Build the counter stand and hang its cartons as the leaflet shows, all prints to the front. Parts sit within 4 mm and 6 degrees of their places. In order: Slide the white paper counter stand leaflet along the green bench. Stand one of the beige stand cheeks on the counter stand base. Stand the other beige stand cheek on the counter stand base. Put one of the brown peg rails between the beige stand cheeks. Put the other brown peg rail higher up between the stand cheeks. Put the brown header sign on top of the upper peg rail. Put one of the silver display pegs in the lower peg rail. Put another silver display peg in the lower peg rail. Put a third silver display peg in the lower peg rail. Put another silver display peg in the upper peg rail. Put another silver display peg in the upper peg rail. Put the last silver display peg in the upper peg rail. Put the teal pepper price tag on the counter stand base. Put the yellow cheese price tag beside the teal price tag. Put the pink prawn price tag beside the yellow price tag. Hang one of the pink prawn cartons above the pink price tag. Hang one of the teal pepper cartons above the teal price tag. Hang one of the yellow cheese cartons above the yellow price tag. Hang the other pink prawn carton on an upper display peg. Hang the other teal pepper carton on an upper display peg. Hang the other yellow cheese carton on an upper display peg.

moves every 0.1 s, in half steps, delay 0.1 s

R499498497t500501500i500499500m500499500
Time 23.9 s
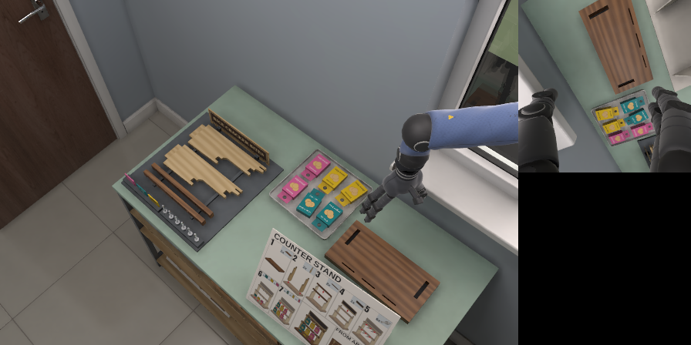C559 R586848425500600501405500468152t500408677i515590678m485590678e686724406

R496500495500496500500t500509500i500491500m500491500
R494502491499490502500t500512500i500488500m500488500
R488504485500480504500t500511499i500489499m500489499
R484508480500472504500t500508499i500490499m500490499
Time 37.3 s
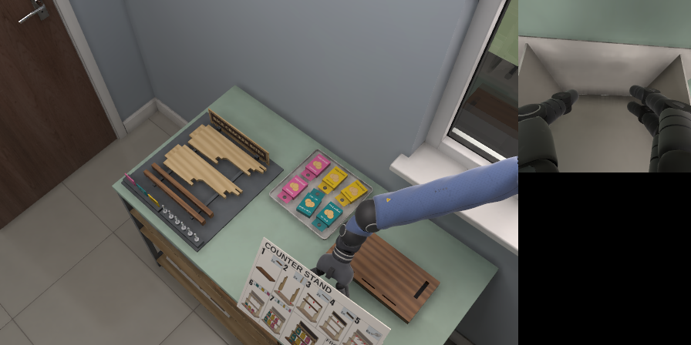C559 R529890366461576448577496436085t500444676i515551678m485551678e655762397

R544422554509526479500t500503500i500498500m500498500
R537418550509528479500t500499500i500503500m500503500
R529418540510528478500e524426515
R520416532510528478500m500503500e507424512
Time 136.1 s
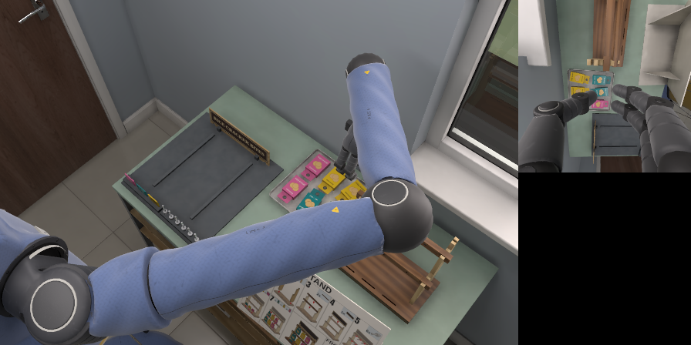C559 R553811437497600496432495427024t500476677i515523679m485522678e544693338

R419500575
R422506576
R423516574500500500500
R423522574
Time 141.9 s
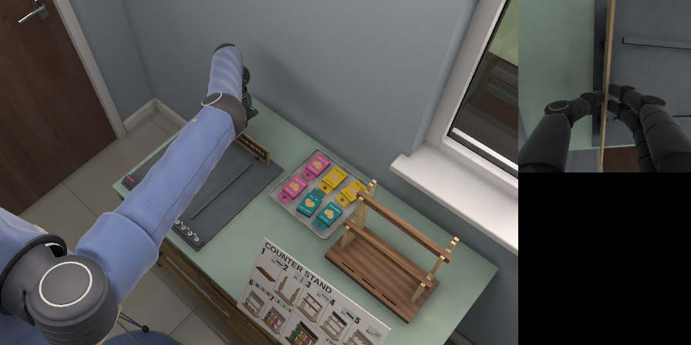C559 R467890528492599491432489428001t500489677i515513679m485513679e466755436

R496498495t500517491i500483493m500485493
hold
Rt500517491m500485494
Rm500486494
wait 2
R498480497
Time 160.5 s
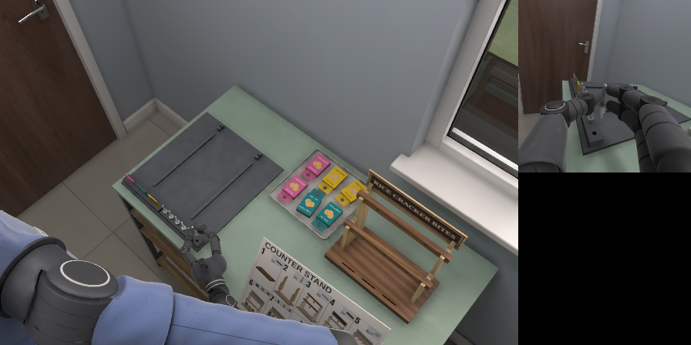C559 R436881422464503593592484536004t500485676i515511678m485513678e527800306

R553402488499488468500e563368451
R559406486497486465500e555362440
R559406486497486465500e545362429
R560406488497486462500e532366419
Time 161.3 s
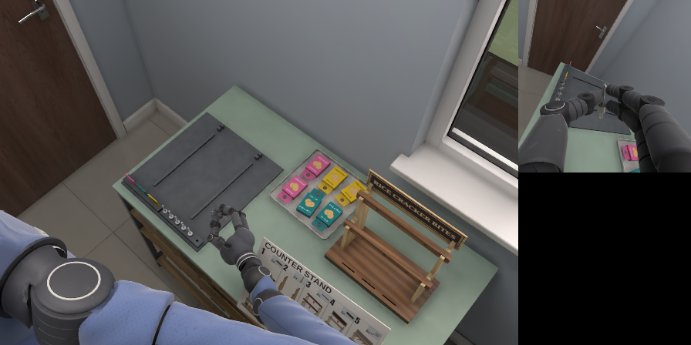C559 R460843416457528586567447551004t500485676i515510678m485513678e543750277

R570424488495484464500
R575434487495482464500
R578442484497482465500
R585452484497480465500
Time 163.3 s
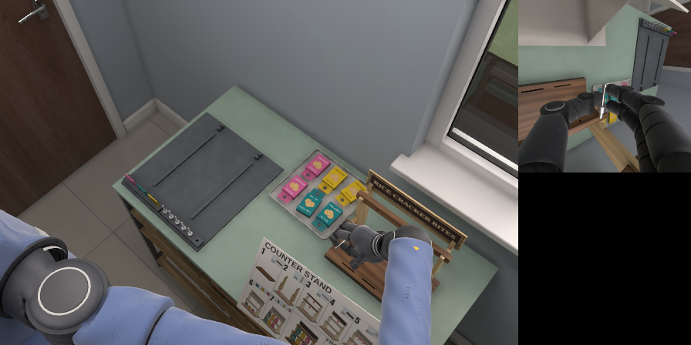C559 R549854395460582541442442558004t500485676i515510678m485513678e543730268

R538554507497490490500
R522544509498496494500
R514534509
R505518504
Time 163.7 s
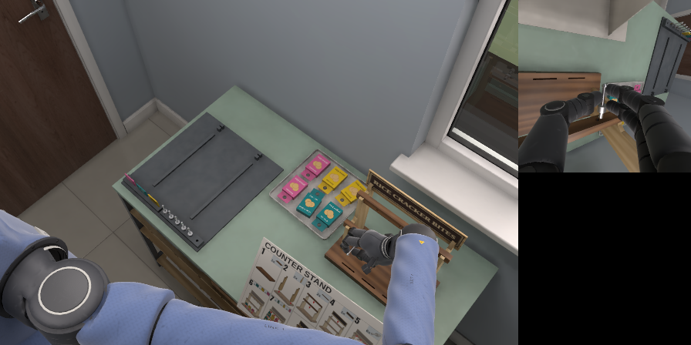C559 R556865396462584537435447554004t500485676i515510678m485513678e545732279

R500502503500500497500
R497496500
hold
hold
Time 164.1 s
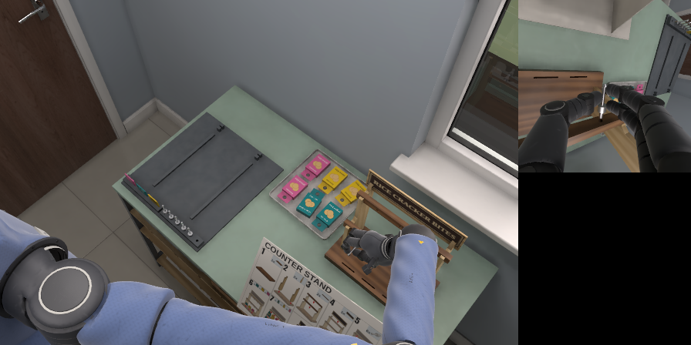C559 R557867396463585537434447554004t500485676i515510678m485513678e546733281

R500496503499502498500
R502496506499504498500
R504496509
R503496508
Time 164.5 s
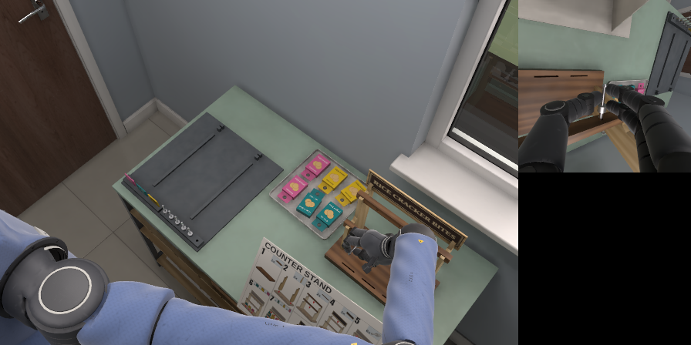C559 R558867397464585538435448555004t500485676i515510678m485513678e546733281

R505496506
R505496506
R505496506
R503496508
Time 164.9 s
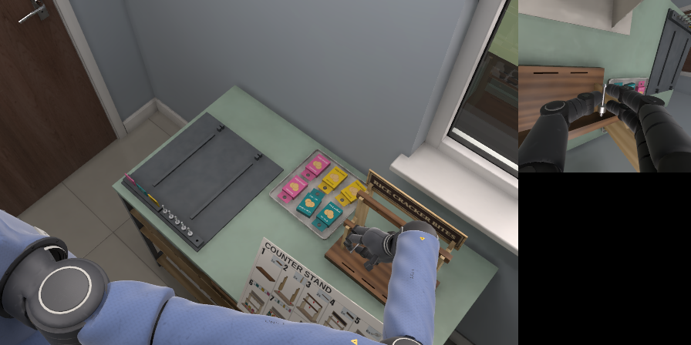C559 R559867399464585538435448555004t500485676i515510678m485514678e546733283

R505498506
R505498506
hold
R498496501
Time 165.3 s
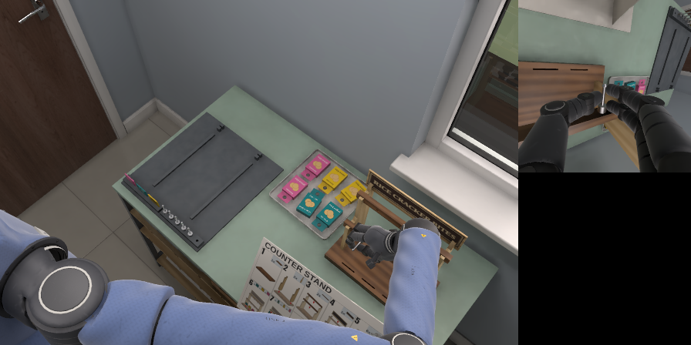C559 R561867401464585538435448555004t500485676i515510678m485514678e547733285

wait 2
Rt500503499i500498499m500497499
Rt500501500i500499500m500499500
Rt500498500i500502500m500502500
Rt500497500i500503500m500503500
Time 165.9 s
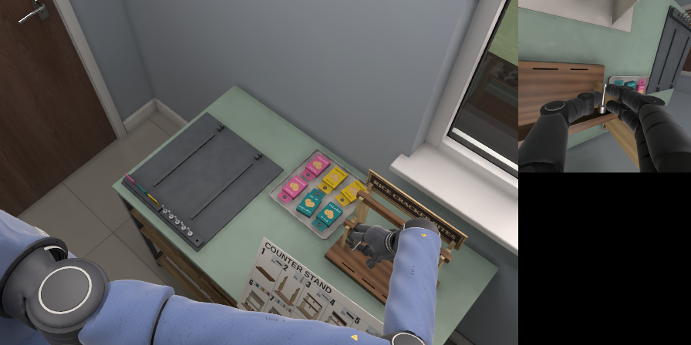C559 R561867401464585538435448555005t500485676i515511678m485514678e547733285

Rt500496500i500504500m500504500
Rt500495500i500508500m500505500
hold
hold
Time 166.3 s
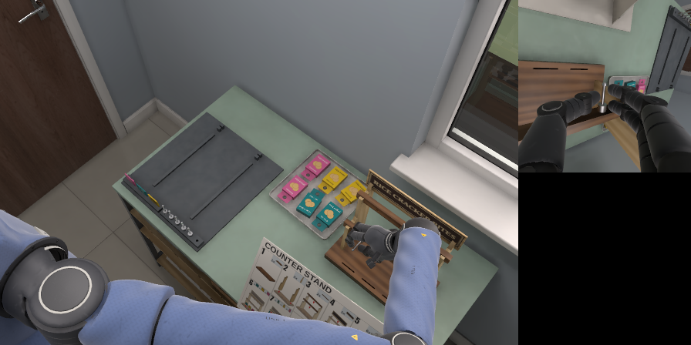C559 R561867401464585538435448555014t500480676i515516678m485518678e547733285

hold
hold
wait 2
R500480487
R501462474
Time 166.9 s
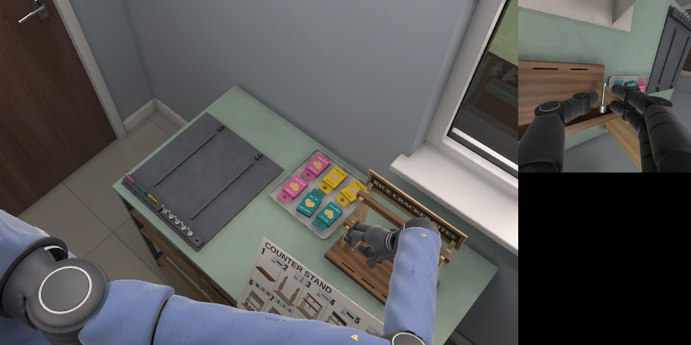C559 R561867401464585538435448555019t500478676i515520678m485520678e547733285

R491442454501502502500
R473432443501504504500
R446432461501514512500
R421434491504522519500
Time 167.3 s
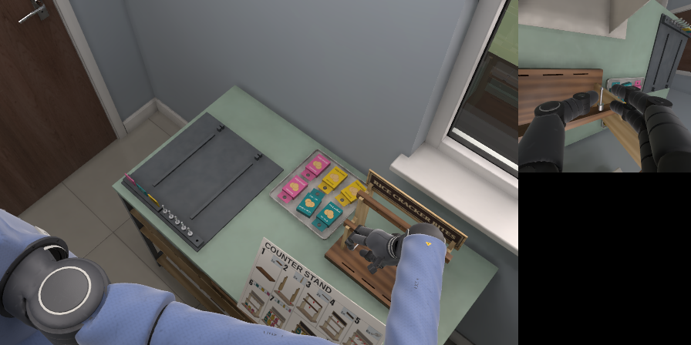C559 R559857392464585539437447556019t500478676i515520678m485520678e544730272

R407440509503528525500
R405442516505530526500
R404444519505530526500
R403446517506528528500
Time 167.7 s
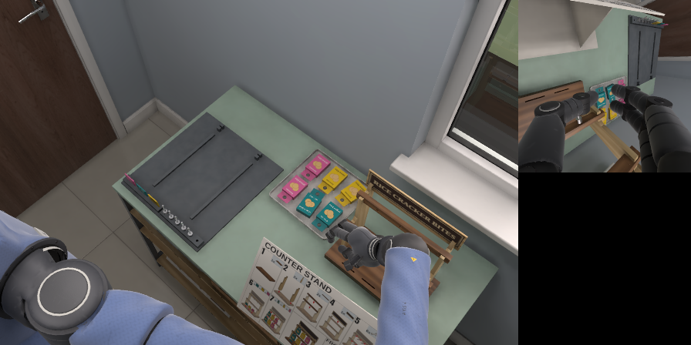C559 R542844393460578548457438565019t500478676i515520678m485520678e539729258

R400450517506528528500
R397458516506528528500
R396466517506528528500
R394472519505526531500
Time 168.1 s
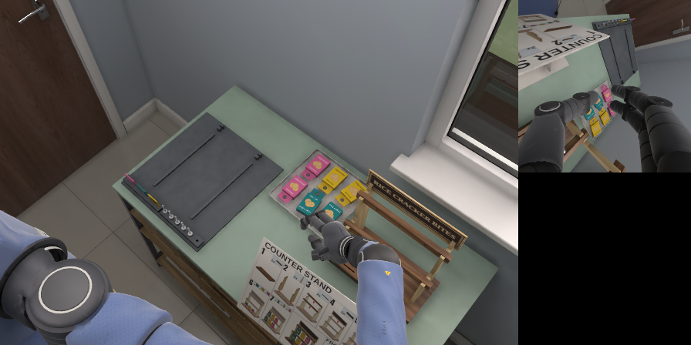C559 R522834397458569559483430569019t500478676i515520678m485520678e535728248

R393480520505526531500
R391488521505526531500
R391500521505524534500
R394510519505522534500
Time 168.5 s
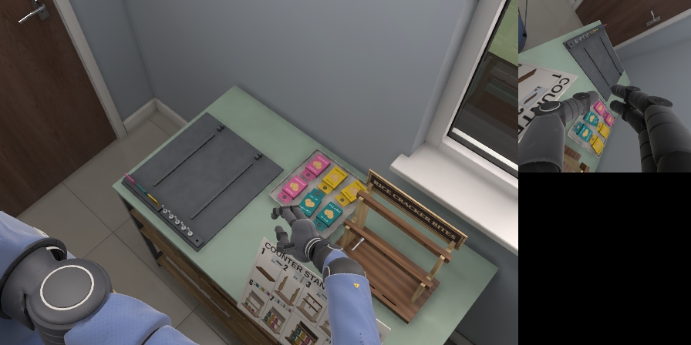C559 R500830402457558569512427568019t500478676i515520678m485520678e533728245

R399524518505520534500
R402536515506520535500e522526551
R408548516505518536500e528534569
R414556514505518536500e530544580
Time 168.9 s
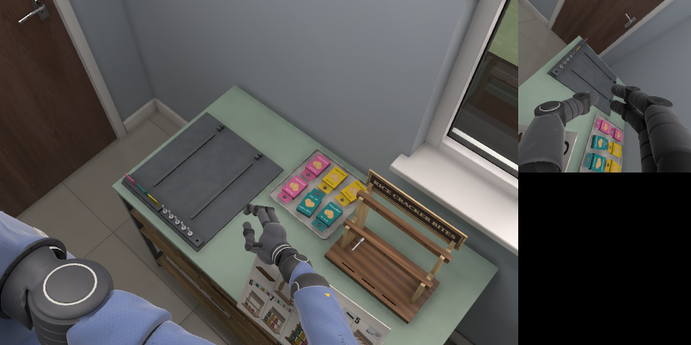C559 R479835406455545578539432562020t500478676i515520678m485520678e536733252

R420566512505516536500
R421572511505516536500
R424582512505514536500
R426588510505514536500
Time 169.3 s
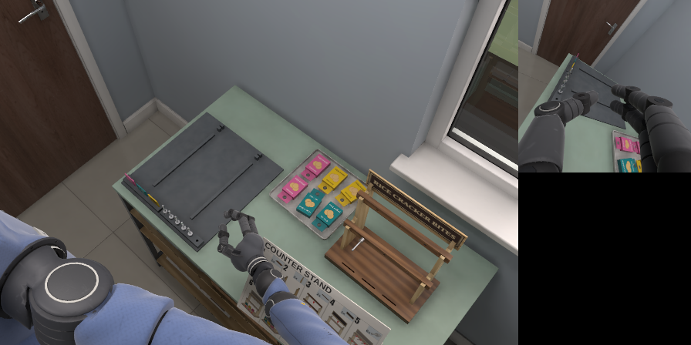C559 R463847410455530584562444554020t500478676i515520678m485520678e542745270

R430590510505514536500e488624591
R430592510505514536500e475632583
R428592511505512536500e460638574
R428590511505512536500e446642562
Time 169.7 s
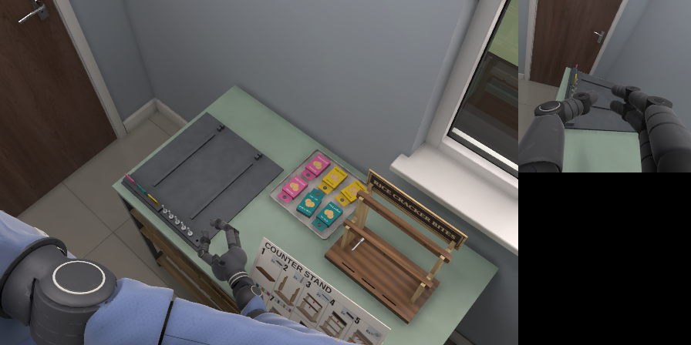C559 R449866413456516589580461546020t500478676i515520678m485520678e540770289

R431590511503514535500e437640552
R436586515503512530500e431630541
R448580521501510522500e435608533
R462570523501506514500e444584529
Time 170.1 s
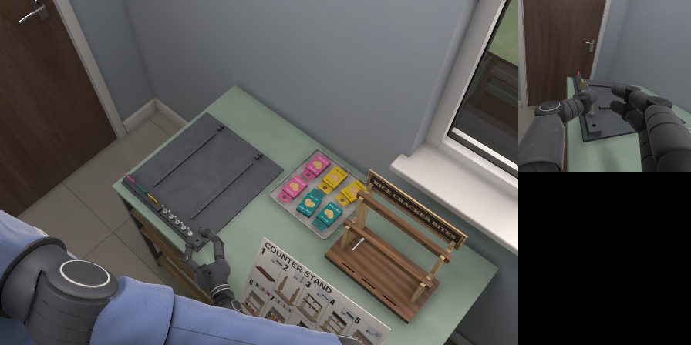C559 R436884416461503592590481539020t500478676i515520678m485520678e528797301

R475556521e459558523
R486540518e473536517
R494520512e487518510
R495506504e495506504
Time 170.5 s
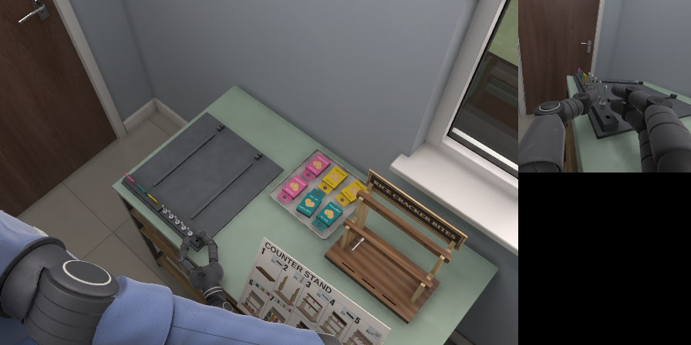C559 R431896421463499593592487537020t500478676i515520678m485520678e519811307

hold
R497498500500502500500
R497498500
hold
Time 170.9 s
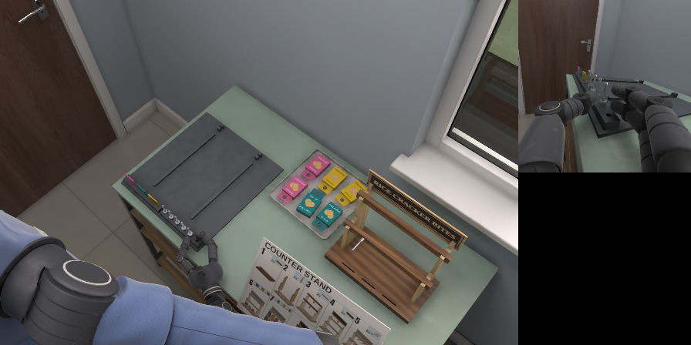C559 R431897421464499593592487536020t500478676i515520678m485520678e518812307

R497498502
R494500512499500498500
R488500524
R487500530
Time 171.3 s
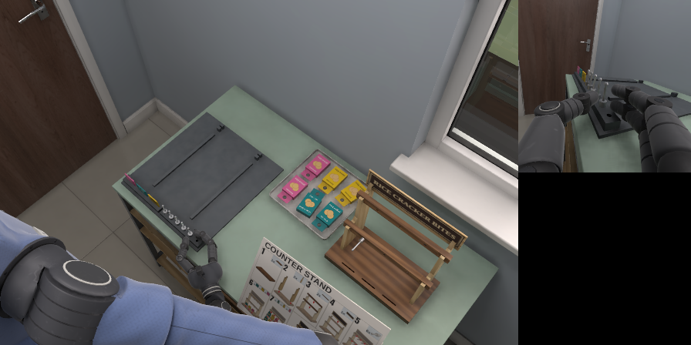C559 R430898422464500593593487536020t500478676i515520678m485520678e518812308

R487500527
R490500517497502500500
hold
R499498498500500500500
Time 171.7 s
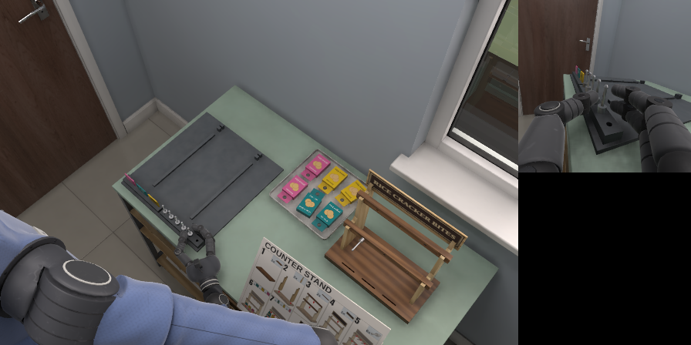C559 R428898428464500593593487535020t500478676i515520678m485520678e517814311

hold
R497498500
hold
hold
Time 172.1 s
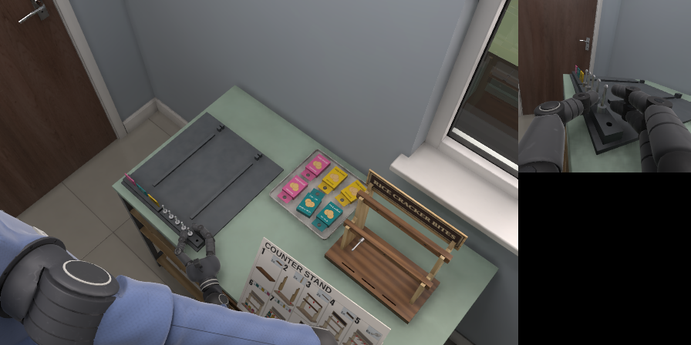C559 R428898428464500593593488535020t500478676i515520678m485520678e517814311

Rt500504500i500495500m500495500
hold
Rt500504500i500495500m500495500
Rt500504500i500495500m500495500
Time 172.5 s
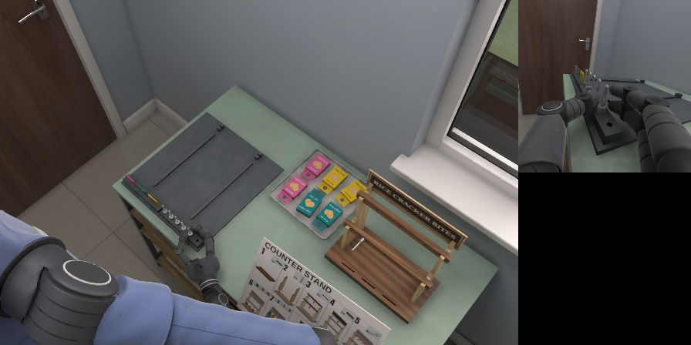C559 R428898428464500593593488535012t500482676i515516678m485517678e517814311

Rt500504500i500495500m500495500
Rt500504500i500495500m500495500
Rt500500501i500499500m500499500
Rt500503499i500498499m500497499
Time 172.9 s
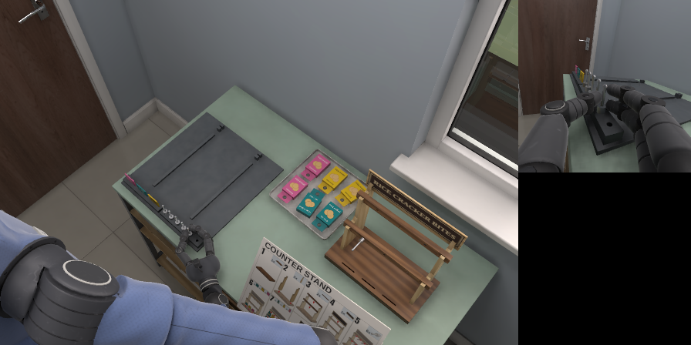C559 R428898428464500593593488535006t500484677i515512679m485513679e517814311

Rt500506497i500496498m500495498
Rt500508496i500494497m500494497
Rm500494497
Rt500508497i500494498m500493497
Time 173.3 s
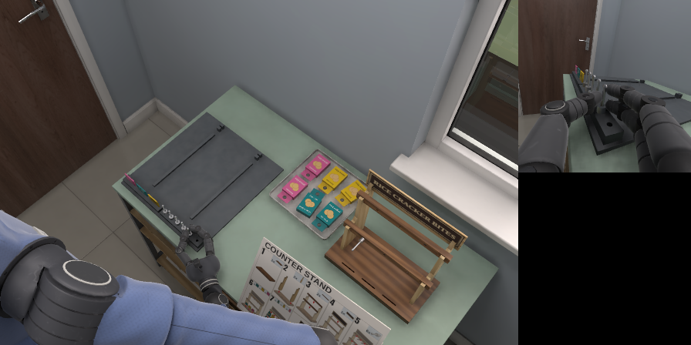C559 R428898428464500593593488535004t500485676i515511678m485513678e517814311

hold
hold
hold
R499482498e510488503
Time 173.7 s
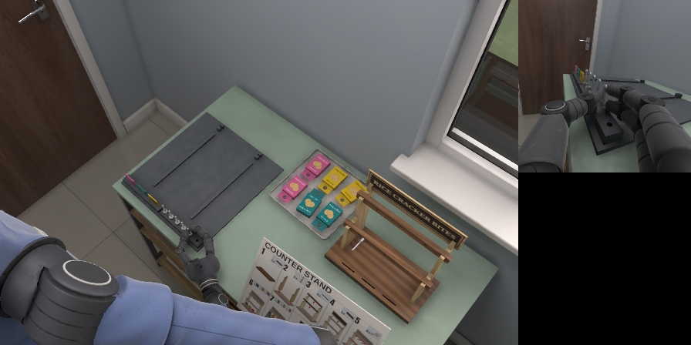C559 R428898428464500593593488535004t500485676i515511678m485512678e517814311

R499466498
R497448500
R500434500499500498500
R514416495500498493500e550434483
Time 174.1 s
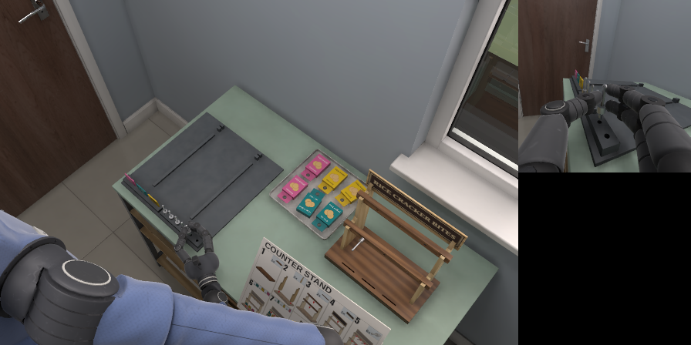C559 R428891428464501593593488535004t500485676i515511678m485512678e519810310

R530402490499494486500e562408476
R549402486499492476500e570384463
R560406480497490470500e567370450
R565412477498488467500e562364439
